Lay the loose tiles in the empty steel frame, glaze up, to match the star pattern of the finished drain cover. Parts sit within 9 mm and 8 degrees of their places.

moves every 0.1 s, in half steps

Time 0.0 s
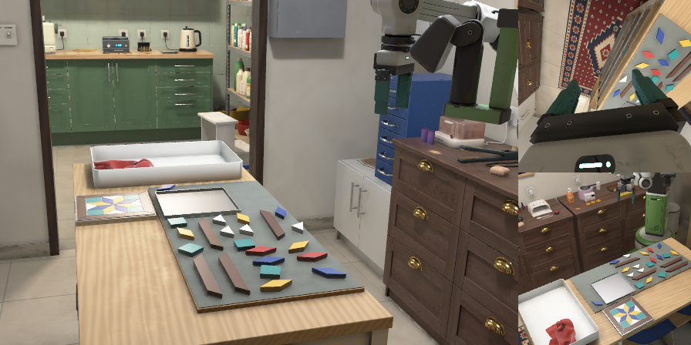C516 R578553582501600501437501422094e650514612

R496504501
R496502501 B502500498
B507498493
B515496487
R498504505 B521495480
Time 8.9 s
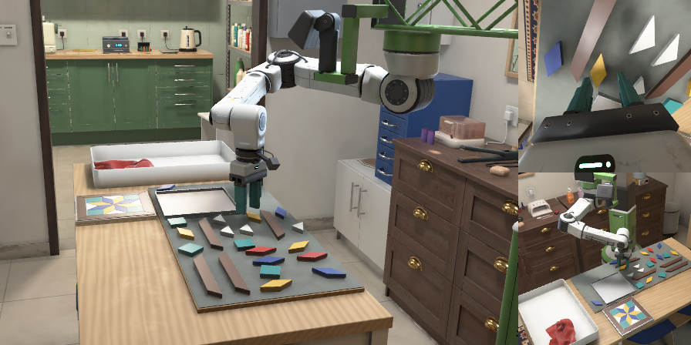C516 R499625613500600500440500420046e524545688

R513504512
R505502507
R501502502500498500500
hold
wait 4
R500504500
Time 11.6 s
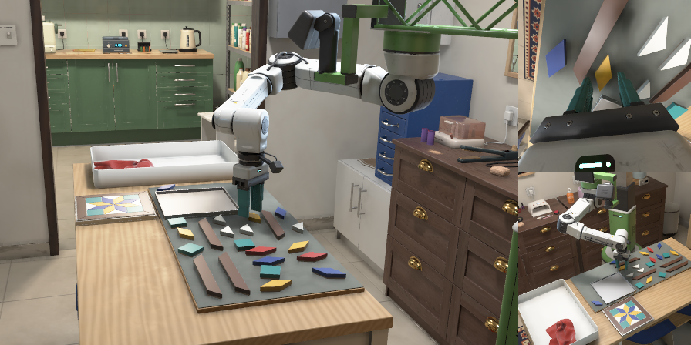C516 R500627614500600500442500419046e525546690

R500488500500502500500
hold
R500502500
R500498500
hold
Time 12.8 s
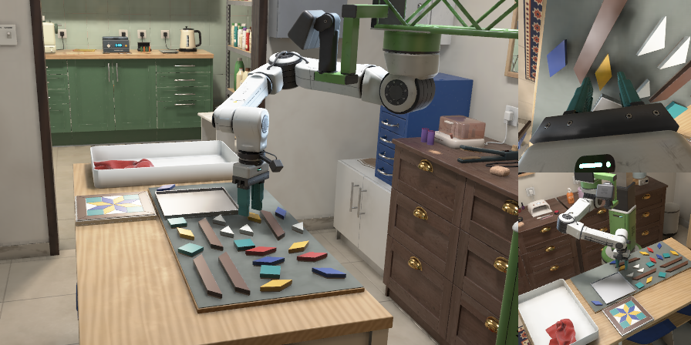C516 R500627615500600500441500419046e525546690

R500514500
R500514500
R500502500
hold
hold
hold
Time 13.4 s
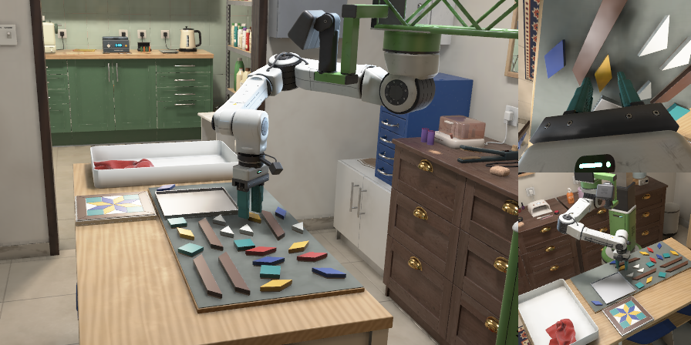C516 R500628615500600500441500419046e525547689

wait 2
R502500499
R502490499
R500482500
R500488500502498499500
hold
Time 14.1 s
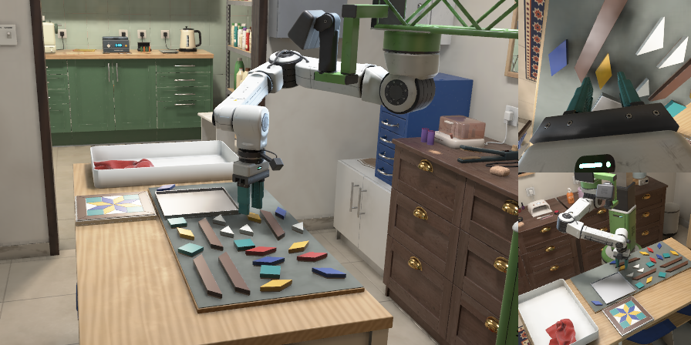C516 R500626615500600500441500419046e525545689

hold
R500500500
R500498500
hold
hold
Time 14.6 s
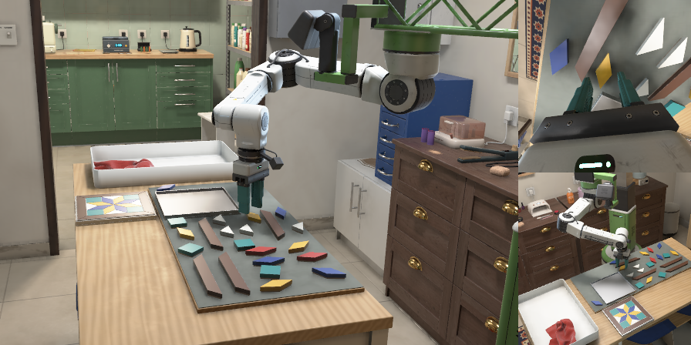C516 R500625615500600501442501419046e525544689

hold
R500506500
R500510500
R500512500
R500512500
R500514500
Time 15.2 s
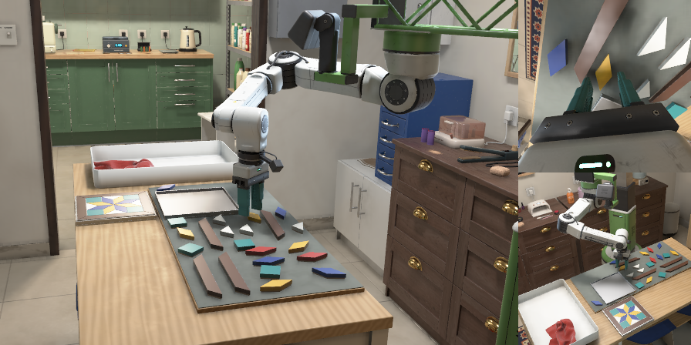C516 R500627615500600500442501419046e525546689

R500514500
R500514500
R500514500498502501500
R500502500500500500500
hold
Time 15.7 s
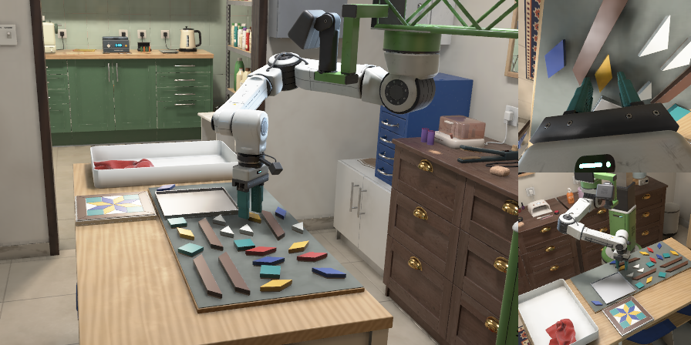C516 R500628615501600500441501419046e524546689

R502502499499500503500
hold
hold
hold
R500490500
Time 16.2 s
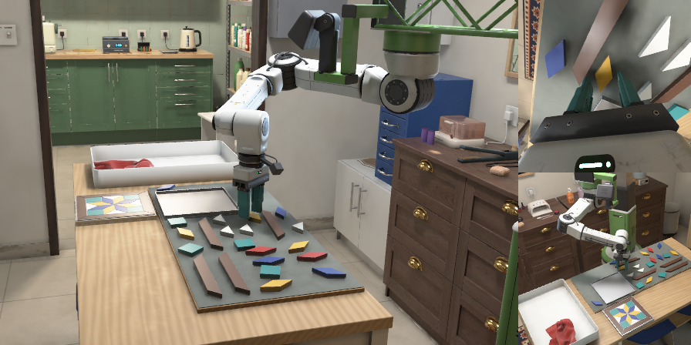C516 R500628615500600500442500419046e525546689

R500480500
hold
R500498500500502500500
R500500500
R500498500
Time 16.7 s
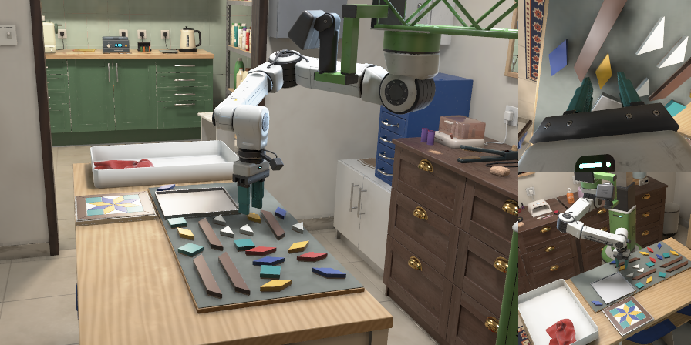C516 R500625615500600500441500419046e525545690

hold
hold
hold
R499504498
R499508498
R500512500500498500500
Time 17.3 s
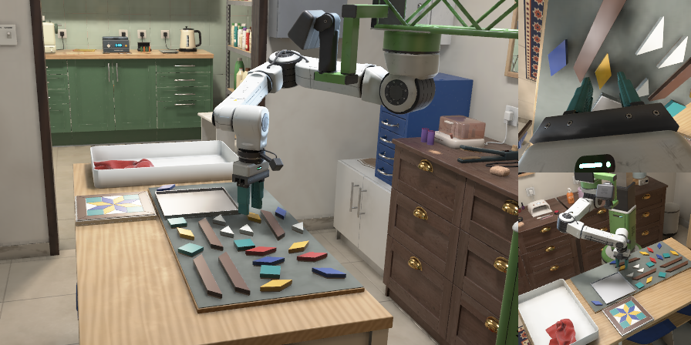C516 R500626614500600500441500419046e525545689

R500514500
R500514500
R500514500
R500514500
R500512500
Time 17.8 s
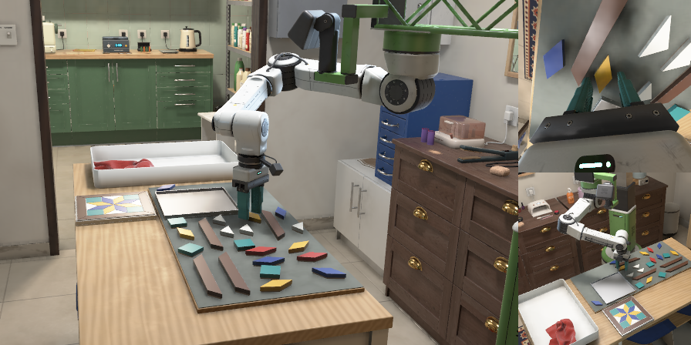C516 R500629615500600500442500419046e525547689

R500512500
R500514500
R499514498
R501512497
R500502500
hold
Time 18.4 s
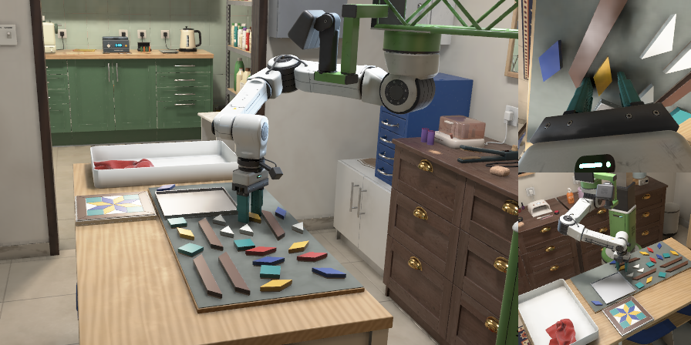C516 R500631614500600500442500419046e524548689

hold
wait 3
R502500499499500498477
R504498500
hold
R500500500
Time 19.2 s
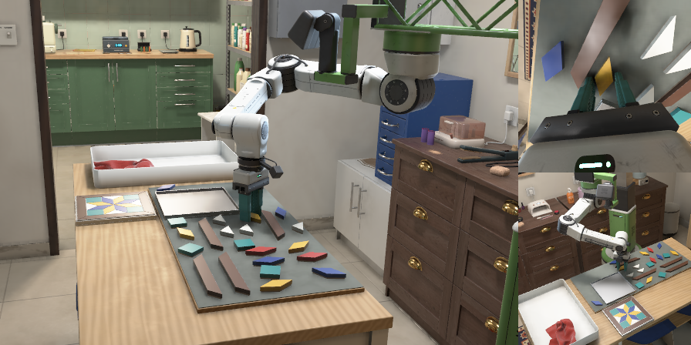C516 R500631615501600500442500419037e525548689

hold
hold
hold
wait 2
R500486500
R498470501
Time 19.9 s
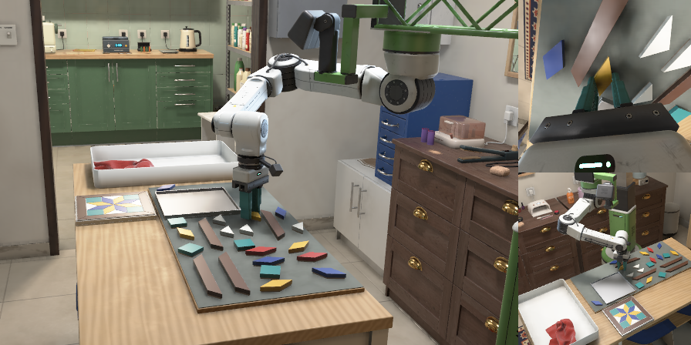C516 R500628615500600500442500419027e525547689

R491468510500506500500
R480476521500512500500
R467482535500518500500
R454488546500524500500
R444496559500530500500
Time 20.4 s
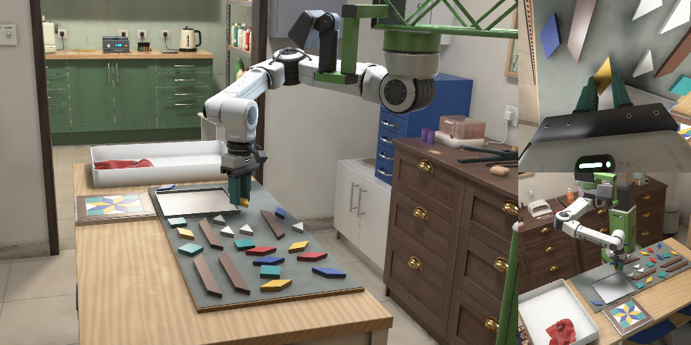C516 R491623623501600499429500429027e528543693

R439500563501534502500
R436502566501534502500
R436502566500534500500
R436502566500534500500
R437502564501534502500
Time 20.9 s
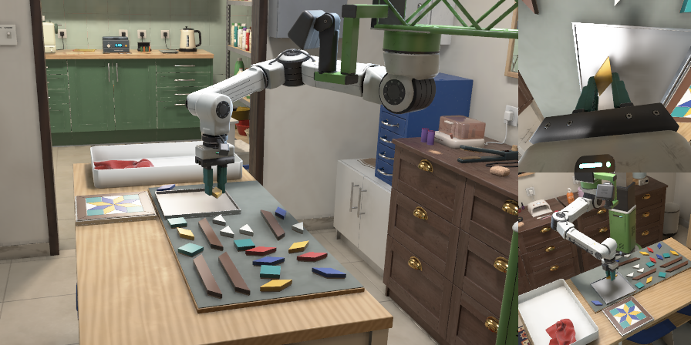C516 R474623641500600499411500455027e532545697

R441506558501532502500
R451510550501526502500
R464514538501518502500
R477516524500512500500
R487512511500508500500
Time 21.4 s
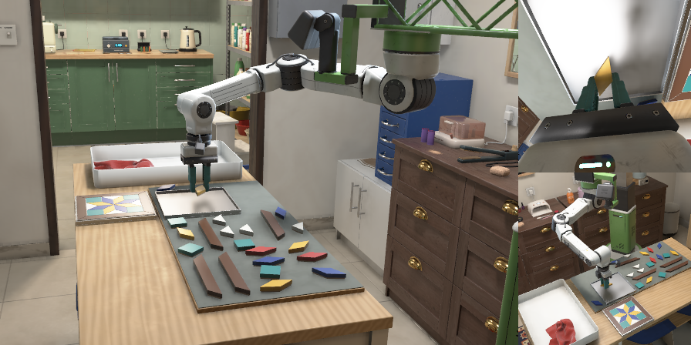C516 R464625652500600499404500473027e531548697

R495506504
hold
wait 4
R500504500
R500508500
R500512500
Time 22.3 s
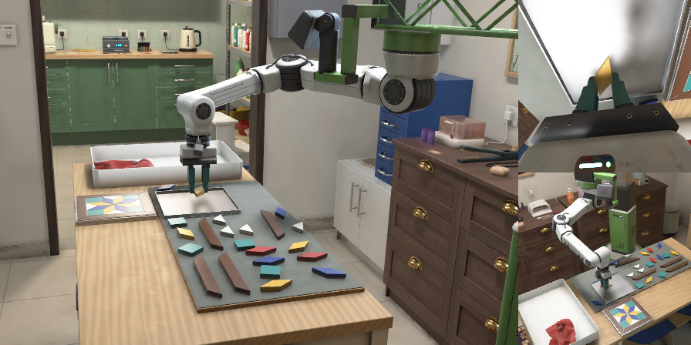C516 R464626652500600499403500474027e531549697

R500514500502500499500
R500516500
R500516500
R500512500
hold
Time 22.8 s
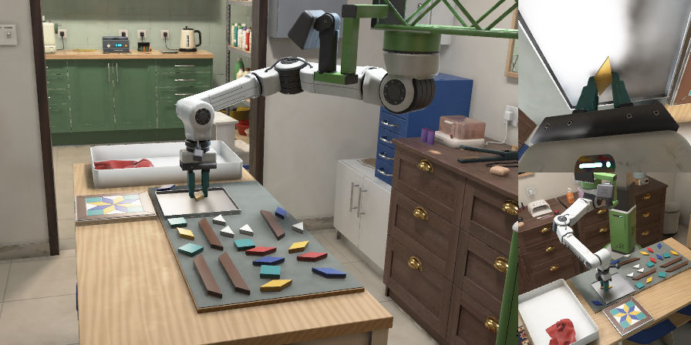C516 R464630653500600500403500474027e530550696

hold
hold
R500502500500500500510
R500502500500500500506
hold
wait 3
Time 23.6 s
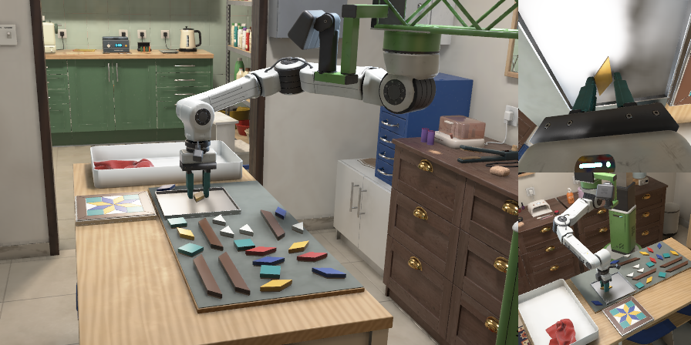C516 R464630652500600500403500474033e530550696

R502494499
R502482499
R495476504500504500500
R485478510500510500500
R470482521500520500503
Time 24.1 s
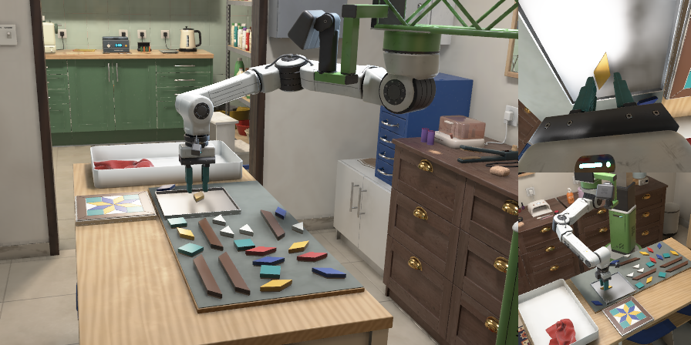C516 R462625653500600500403500477033e530548696

R454488531500530500500
R443494540500538500500
R434498546500544500500
R434502546501544502503
R440506543501540502500
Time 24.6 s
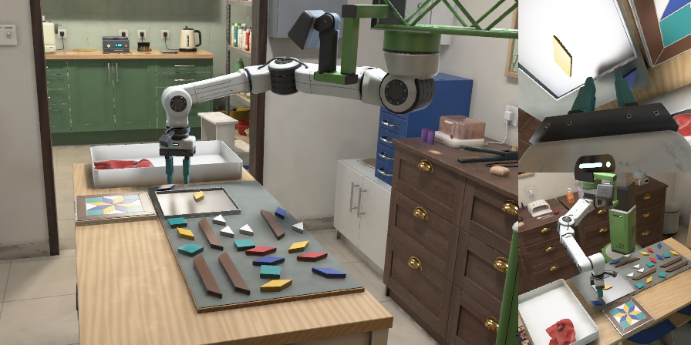C516 R449623663501600500400501509036e524550689

R451510534501532502500
R467512524501524502500
R482512514501514502500
R491508506
R496504501502502499500
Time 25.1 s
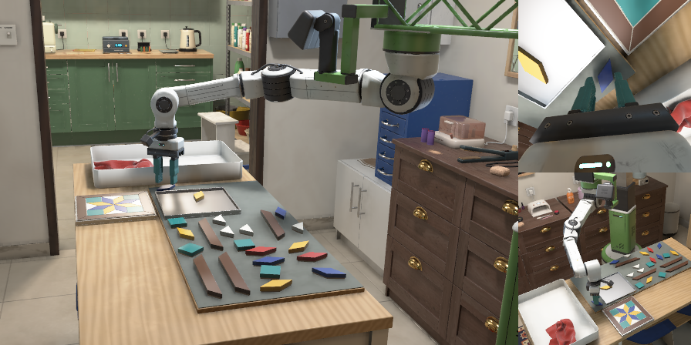C516 R439625670500600500405500531036e520554682

hold
R500502500500500500500
hold
hold
hold
hold
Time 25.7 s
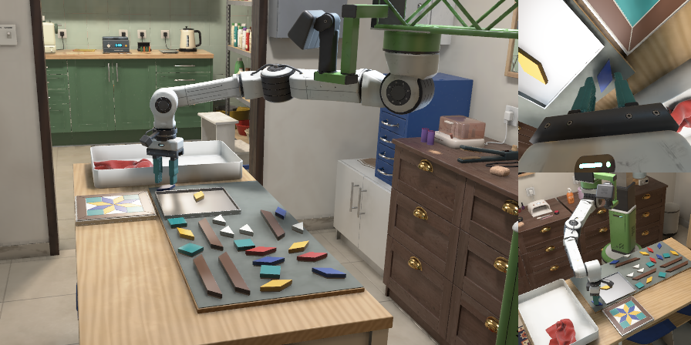C516 R439625670500600500405500531036e520554682

Re503510503
Re503522503
Re506524504
Re503522501
Re502522499
